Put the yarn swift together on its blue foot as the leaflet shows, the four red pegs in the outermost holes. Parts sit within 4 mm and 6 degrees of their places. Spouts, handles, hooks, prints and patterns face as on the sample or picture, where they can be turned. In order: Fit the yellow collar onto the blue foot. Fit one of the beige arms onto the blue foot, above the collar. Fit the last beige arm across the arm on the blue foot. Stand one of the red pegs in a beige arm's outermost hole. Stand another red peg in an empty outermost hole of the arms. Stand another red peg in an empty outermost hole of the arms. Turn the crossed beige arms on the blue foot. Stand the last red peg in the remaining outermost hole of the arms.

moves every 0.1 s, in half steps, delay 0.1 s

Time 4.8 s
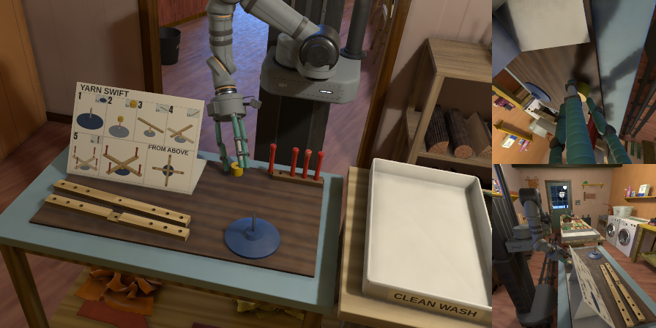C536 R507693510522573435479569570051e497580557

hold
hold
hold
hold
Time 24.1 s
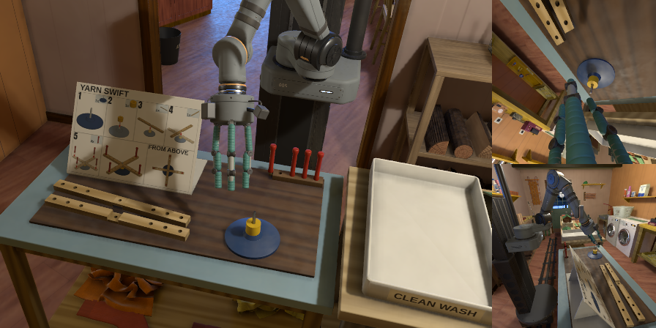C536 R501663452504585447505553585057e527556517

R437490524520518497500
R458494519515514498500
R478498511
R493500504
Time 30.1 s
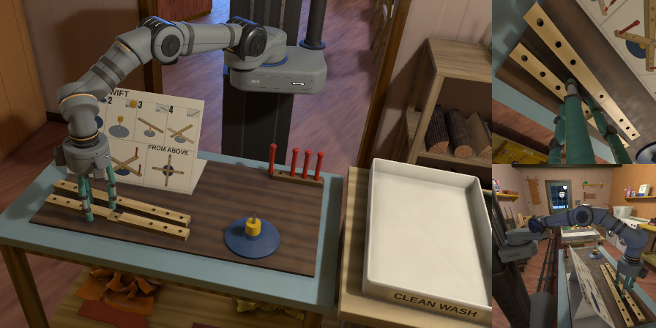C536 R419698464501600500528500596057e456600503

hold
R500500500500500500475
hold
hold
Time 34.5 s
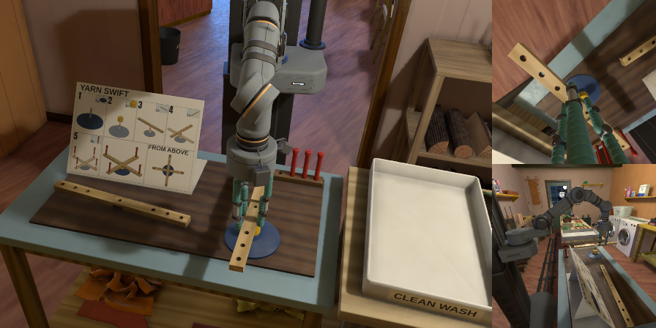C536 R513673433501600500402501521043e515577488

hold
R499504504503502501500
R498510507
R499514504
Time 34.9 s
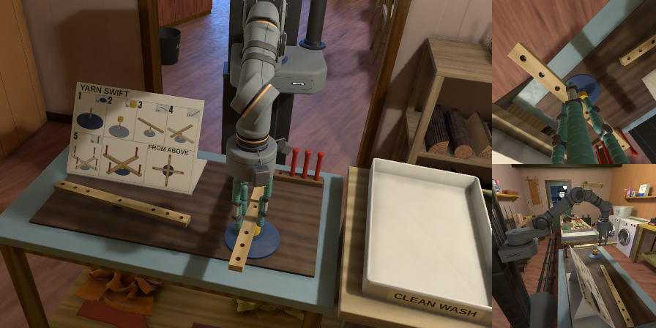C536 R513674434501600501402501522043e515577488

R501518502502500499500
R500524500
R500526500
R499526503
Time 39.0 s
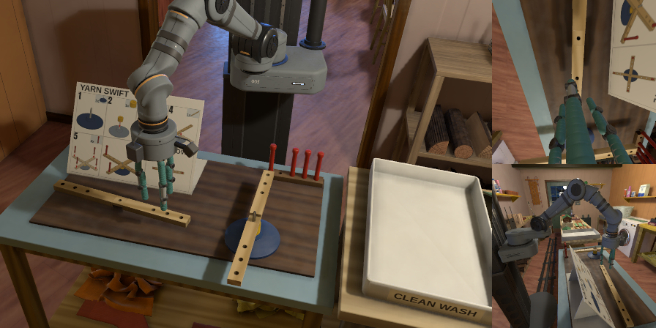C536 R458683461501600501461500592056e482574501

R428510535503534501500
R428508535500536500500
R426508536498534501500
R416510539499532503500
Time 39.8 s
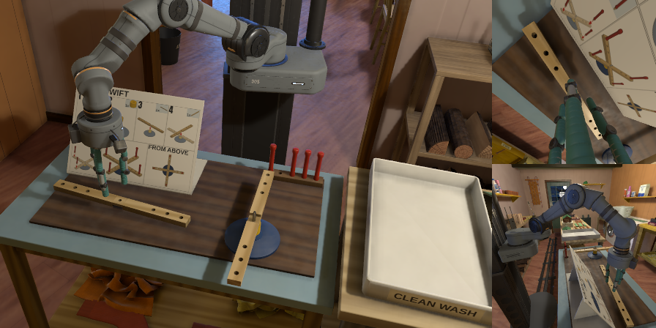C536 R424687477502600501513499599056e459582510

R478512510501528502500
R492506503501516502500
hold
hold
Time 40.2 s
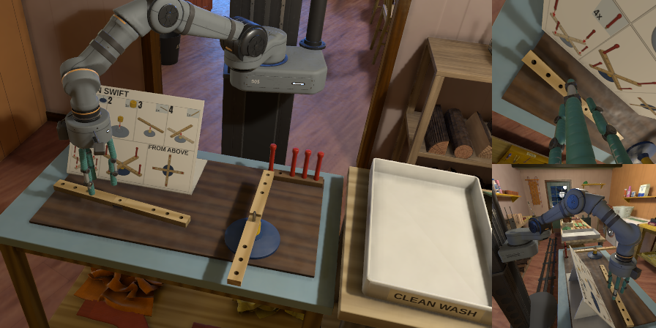C536 R417690480501600501533498594056e455586511

hold
R499516496
R500532494500498500500
R501538496
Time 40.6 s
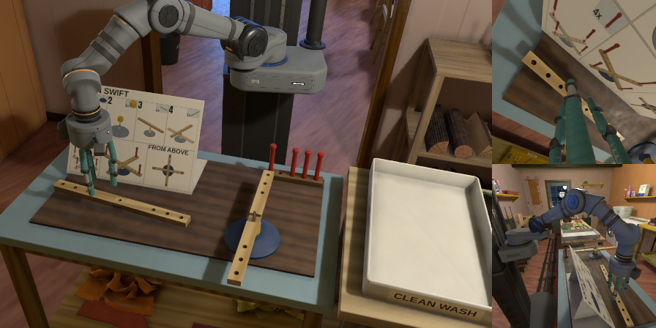C536 R417691479501600501533499594056e455587511

R499532498
R500520500
hold
hold
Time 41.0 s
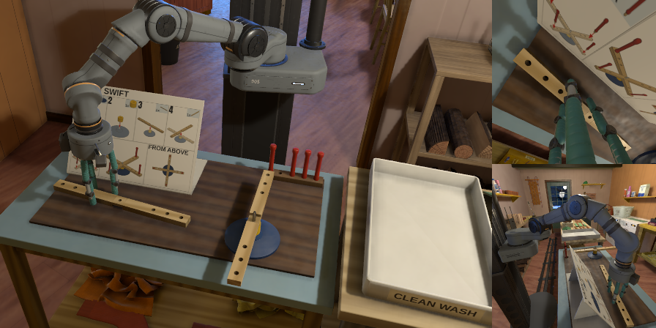C536 R417698479501600501532498595056e454591510

R500498500498500501476
hold
hold
hold
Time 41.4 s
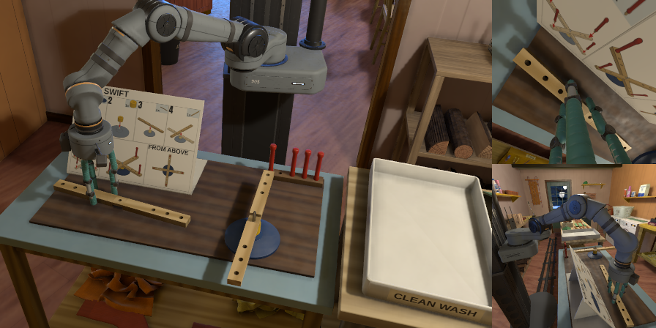C536 R417698479501600500532499595049e454591510

hold
hold
hold
hold
R500482500
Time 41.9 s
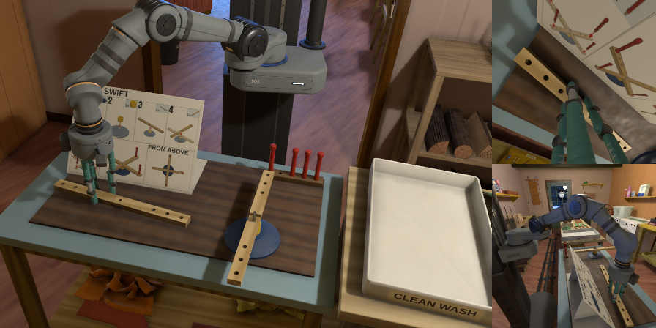C536 R417698479501600500532499595043e454590510

R504460501
R521438499
R539428497
R566432494502498499500
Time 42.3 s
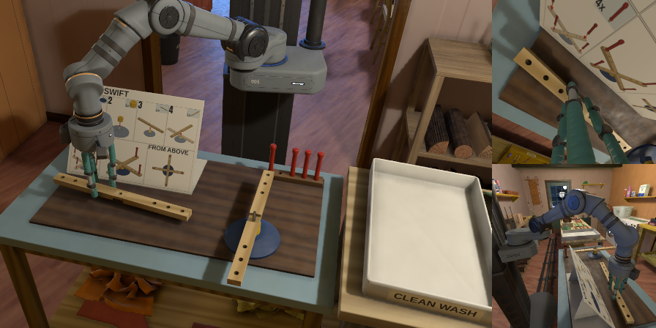C536 R419690479500600500532500595043e457585511

R588446491501496497500
R604466490501496497500
R610478488501496497500
R609484484
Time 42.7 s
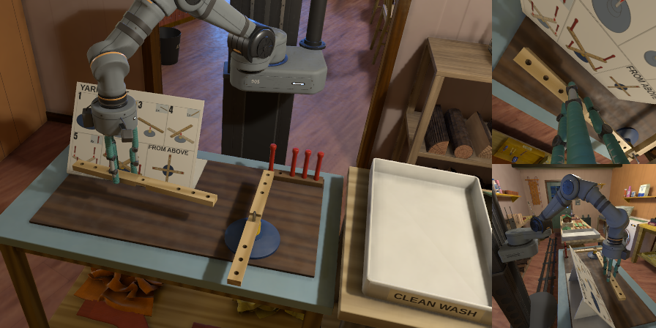C536 R437678477500600500530500595043e471571511

R609486479501496497500
R607488474
R605488468499496498500
R603488461499496498500
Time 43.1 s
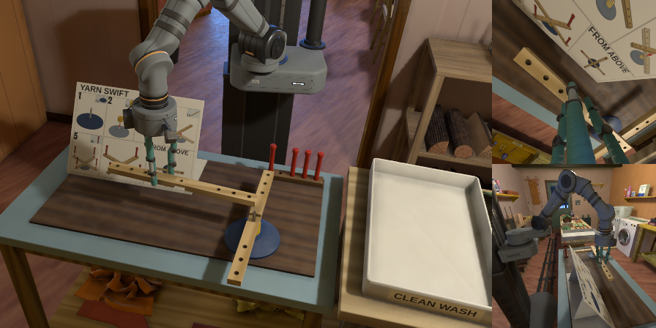C536 R461675473501600501528499596043e488565509

R601488455501496497500
R599486449
R594488447499496498500
R590492448
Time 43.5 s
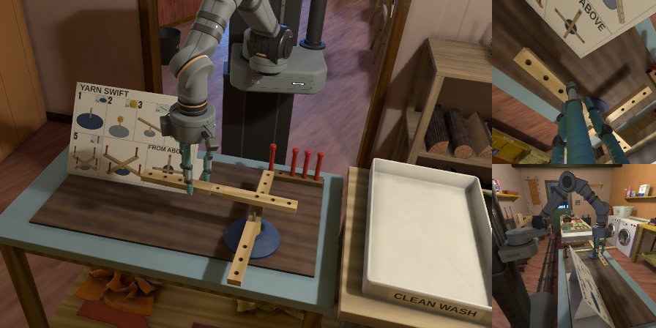C536 R483673463501600502525498597043e503563505

R581496451497498499500
R560502465497496499500
R537506479
R516504490
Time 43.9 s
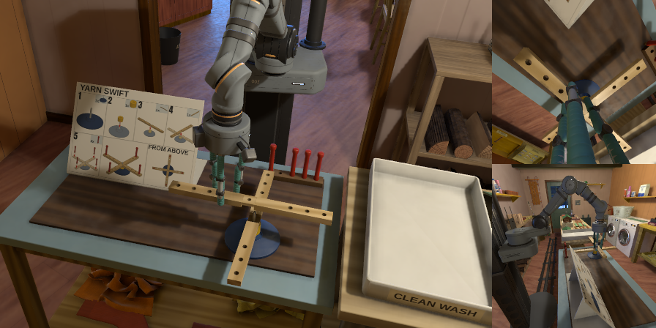C536 R500672453500600501523499597043e513565500

R503500497499500498500
hold
hold
R500506500
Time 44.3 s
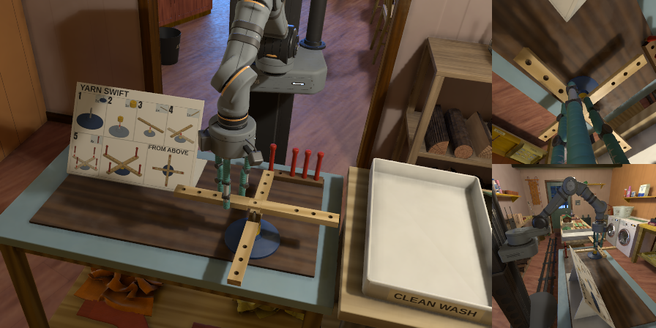C536 R502673452501600501522499597043e514566499

R501514497500500500500
R501518497
R500520500
R501522502
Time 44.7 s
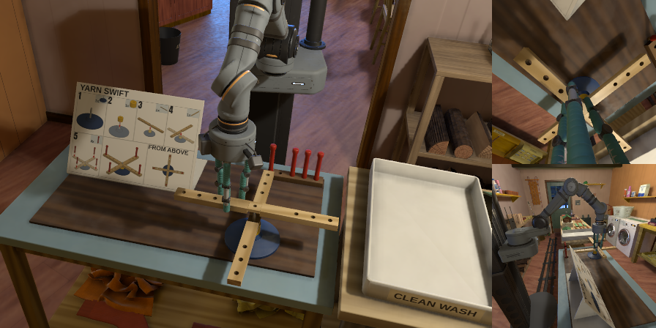C536 R503675452501600501522499597043e514567498

R500520500
R499518503
R498516505
R497516503
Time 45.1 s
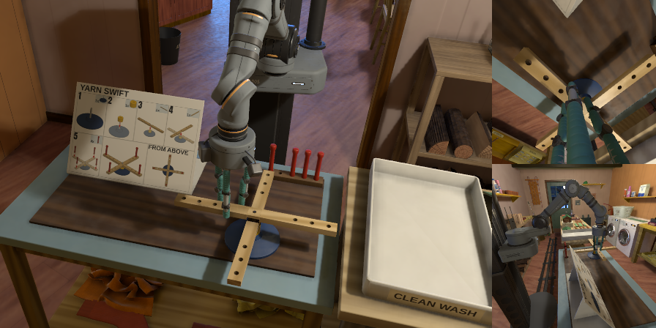C536 R503680452501600501522499597043e514569496

R497514503
R496514501
R498512501
R498508501
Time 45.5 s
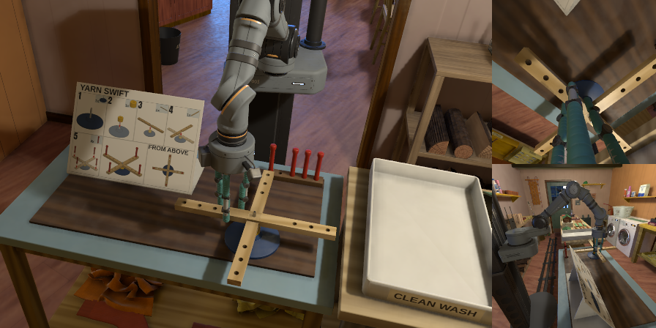C536 R503684452501600501522499597043e514571495

hold
hold
R498500501501500502513
hold
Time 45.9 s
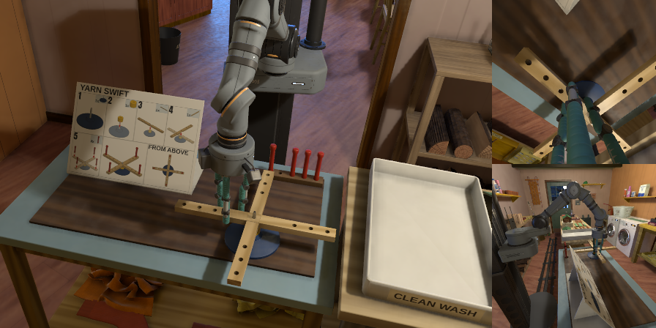C536 R503684452501600501522499597043e513572495

hold
hold
hold
hold
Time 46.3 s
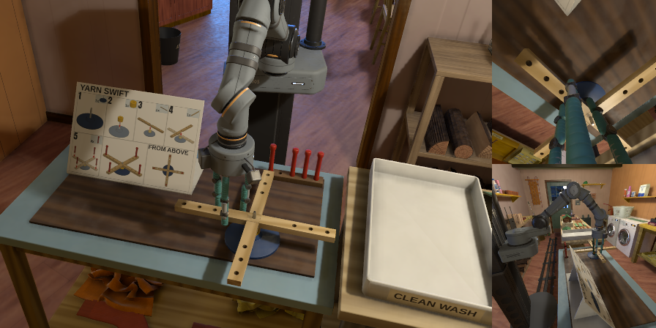C536 R502685452500600501522499597056e514572495

R500492500
R502476499
R506464504500500500482
R515464514500498500500
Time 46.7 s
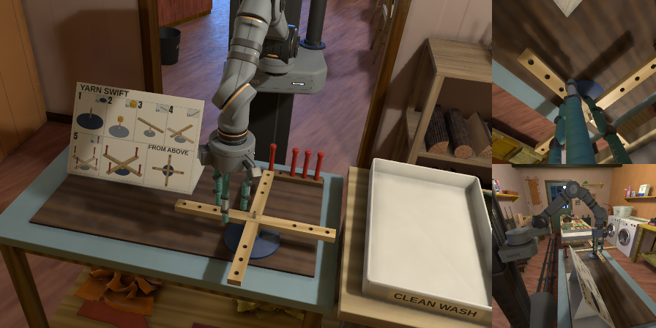C536 R502681452500600501522499597056e514570496

R532466531500496500500
R550466553500496500500
R564468571502494499500
R569470578502494499500
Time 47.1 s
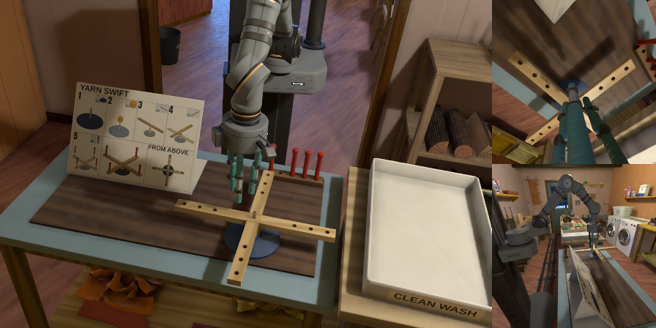C536 R511673461500600500520500598038e520562503

R564474582502494499500
R556474591502494499500
R548474598503494501500
R536474600503492501500
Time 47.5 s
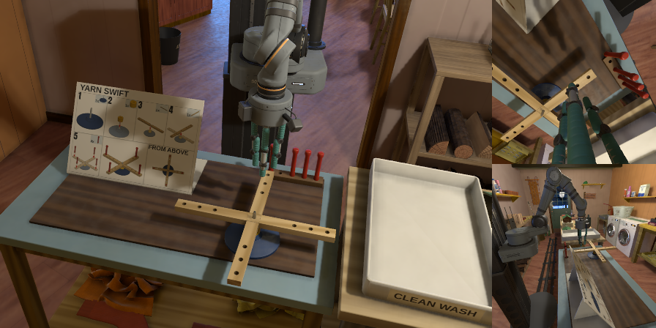C536 R524667480500600500515500599038e530552519

R528478600504492499500
R520486601504494499500
R514502590503494501500e528488564
R510520566503494501500e533500529
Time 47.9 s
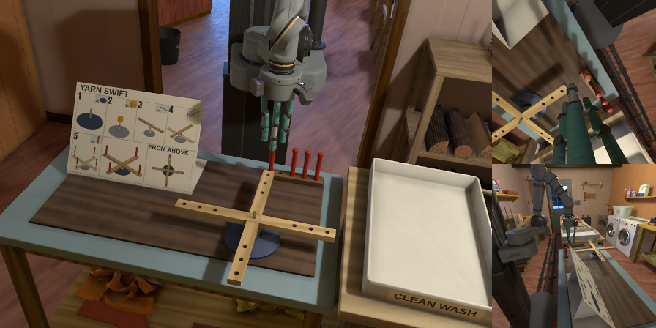C536 R529663502500600500510500600038e536545539

R509536544504494501500e527510493
R503554522e510518463
R499560511502496499500e496524451
R499552504e491526456
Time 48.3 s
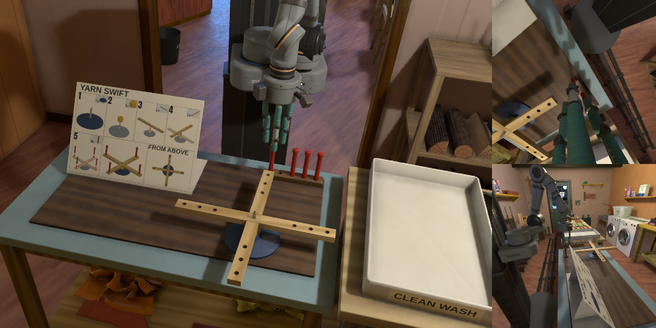C536 R531673510501600501506499600038e541547539

R498534501e492520471
R500516500
hold
hold
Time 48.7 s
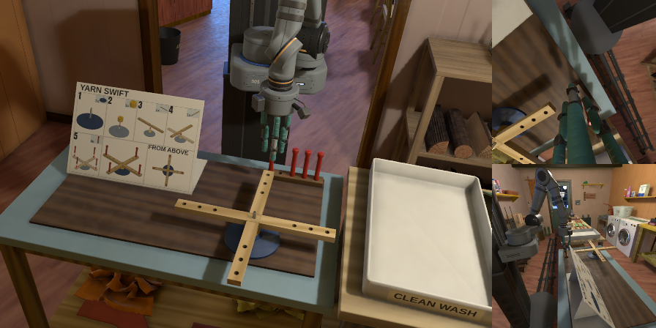C536 R531679510501600501505499600038e540551532

R499498504501500502495
R500498506500500500470
hold
hold
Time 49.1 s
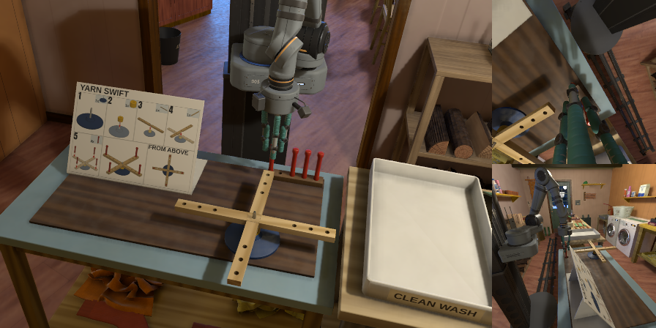C536 R531679511501600501505499600030e540551533

hold
hold
hold
hold
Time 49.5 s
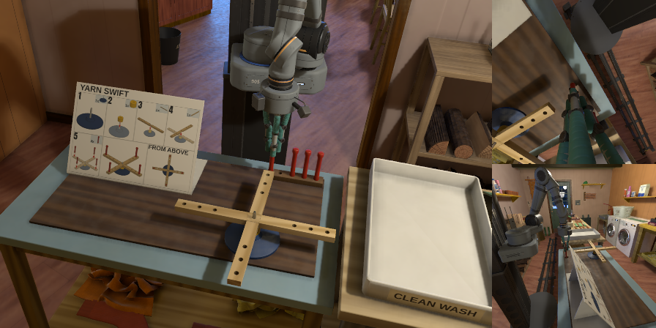C536 R531679511501600501505499600016e540551533

hold
R500498500
R500486500e511496520
R500472500e521494535
R494468496e518492534
R485470486501500502500e508496518
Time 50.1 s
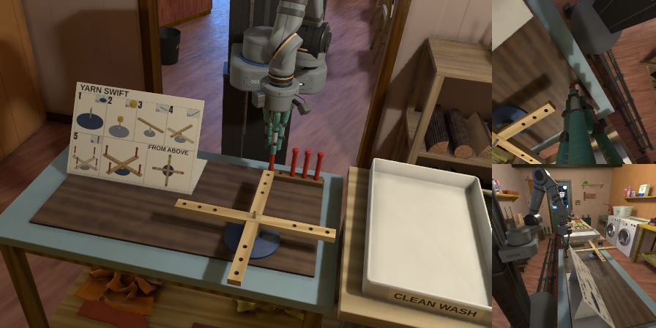C536 R531675511501600501505499600016e542550537

R466472467
R447472450
R437474439
R430476433
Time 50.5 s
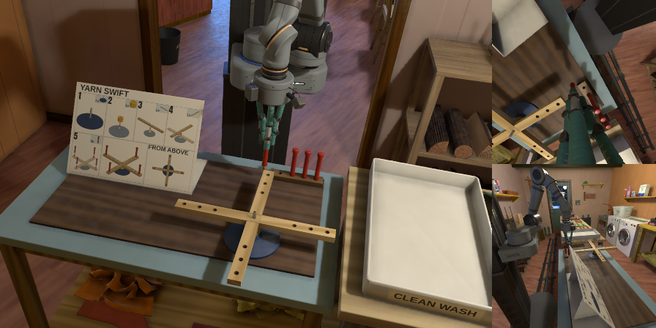C536 R524669505500600501505499600016e541549538

R428478432
R427480430
R430480431
R428480432
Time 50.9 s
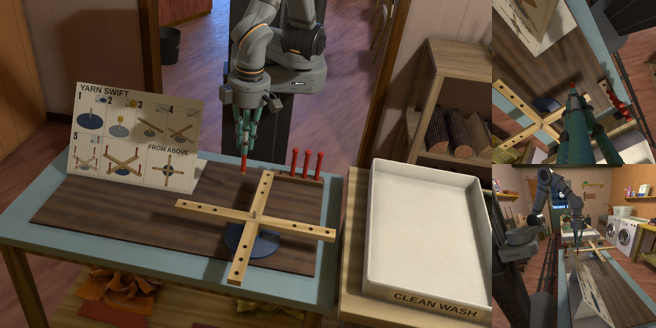C536 R509664489501600502505498600016e531552528

R428480432
R428480432
R430482431
R430482431
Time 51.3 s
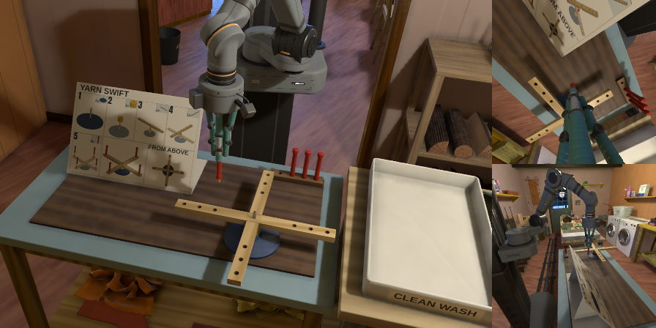C536 R493659474501600502505498600016e519557518

R434486436
R440490442
R459498459
R474504475
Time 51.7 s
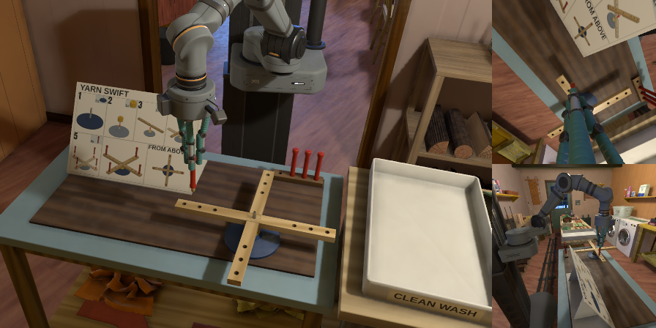C536 R478656460501600502505498600016e507564507

R489504487
hold
R500500500
hold
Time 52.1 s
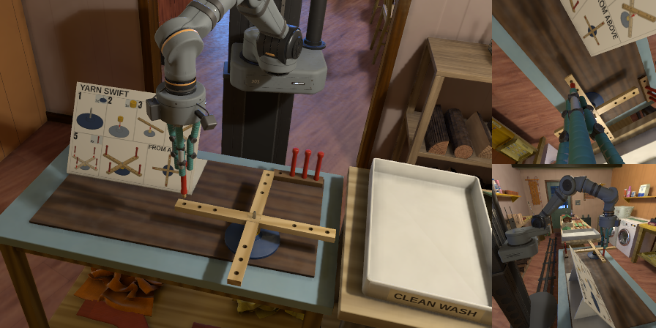C536 R475657456501600501505499600016e504567505

R500502500
R499514498
R501526496
R501526497
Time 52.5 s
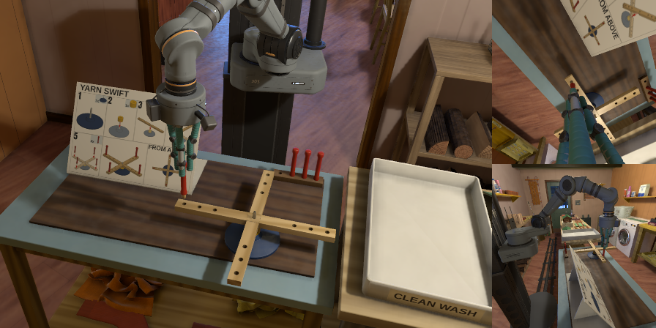C536 R475658456500600501505499600016e504567504

R499520498
R496518501498500494500
R491522503496500489500
R486526503495500487500
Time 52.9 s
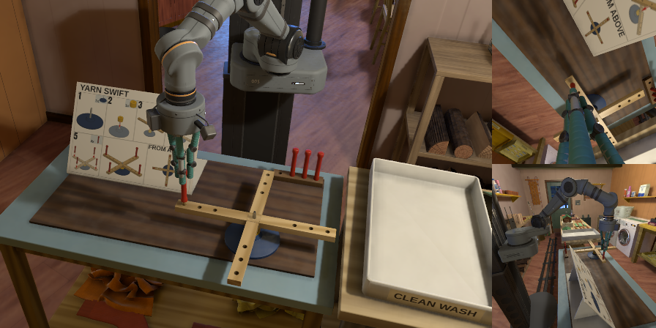C536 R475663456502600501505499600016e502569503

R488526502497500486500
R494526502499500490500
R498526501498500494500
R500526500
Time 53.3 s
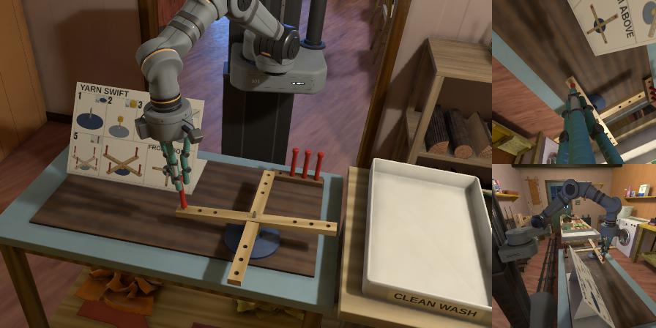C536 R473668457512599498505501600016e495572503

R502522499499500498500
R502516499
hold
hold
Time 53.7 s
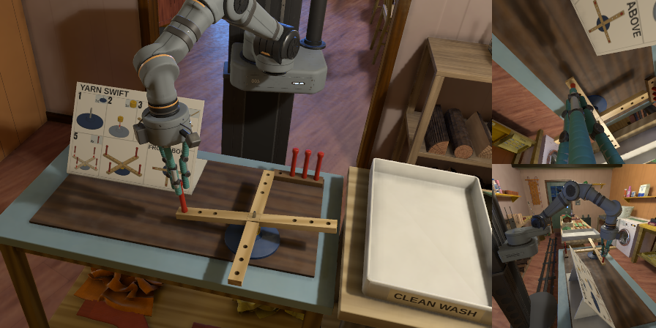C536 R473671457514599497505502600016e494574502

hold
R504498501503500503500
R504488501503500508500
R508482499504500511500
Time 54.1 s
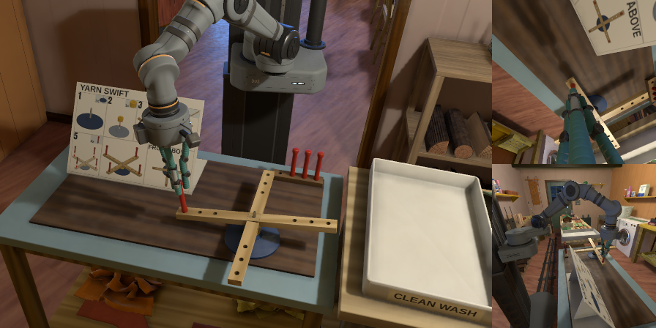C536 R473671457513599497506502600016e494573502

R512478498505500515500
R511478496505498513500
R509482497502498512513
R506490498
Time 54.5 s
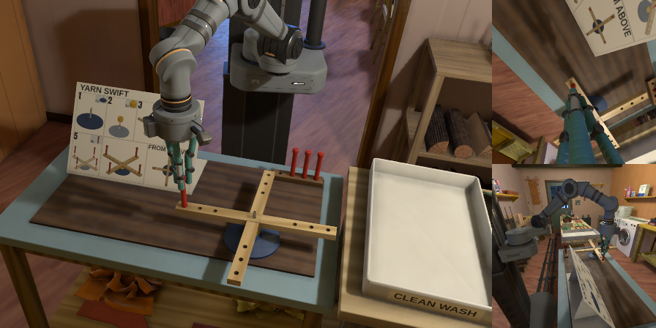C536 R475667456503600500505499600016e501570503

hold
hold
R499498498
R500482500
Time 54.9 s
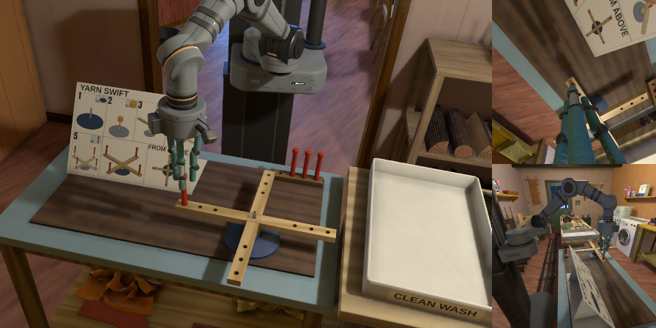C536 R475665456500600501505499600029e503569503

R501466502
R501460502
R506464504
R523476518
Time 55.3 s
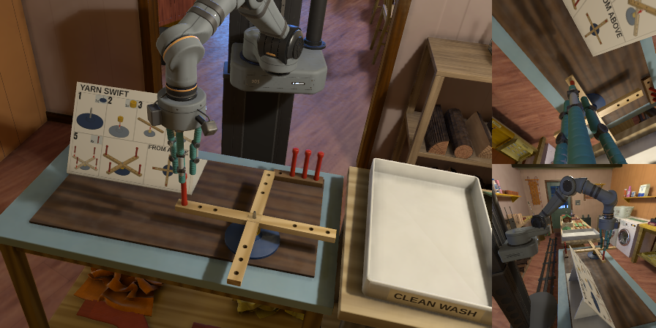C536 R475659456500600500505500600029e504567504

R545486531502498499500
R566496545
R580504555500498500500
R587510563
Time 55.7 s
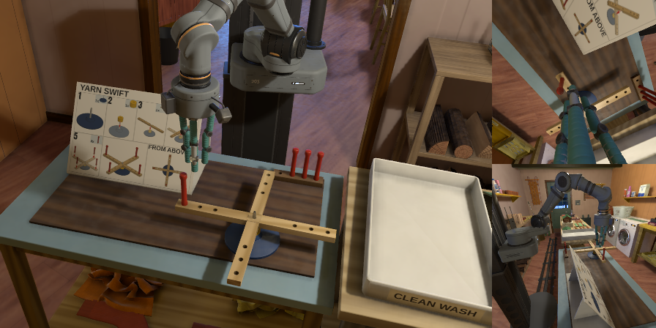C536 R484656462500600501504499600029e511561510

R587512563502498499500
R587514563502496499500
R587514561
R589514562502498499500
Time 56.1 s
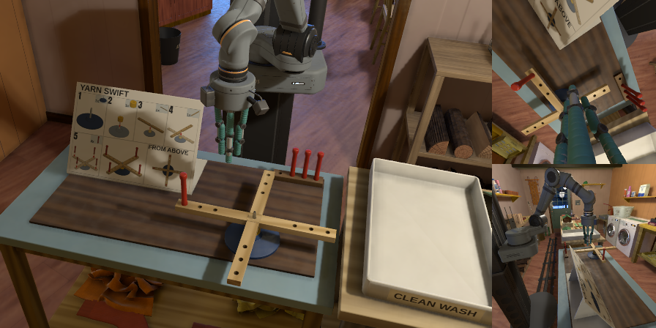C536 R503658476500600500502500600029e526554522

R587514563502498499500
R587514561502496499500
R587514561
R587518563502498499500
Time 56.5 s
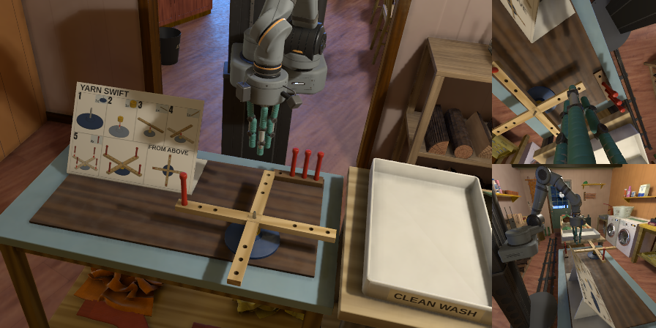C536 R522661490500600500500500600029e539549533

R587522561502498499500
R578528554502496499500e545502531
R564534544
R539540529
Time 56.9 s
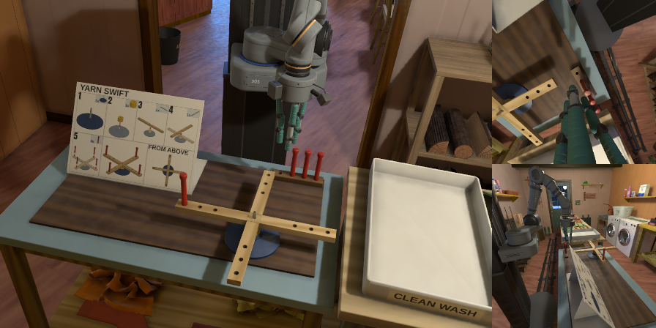C536 R541666503500600500498500600029e550548542

R517544511500498500500
R503544503e499522473
R501538502e499522477
R500520500
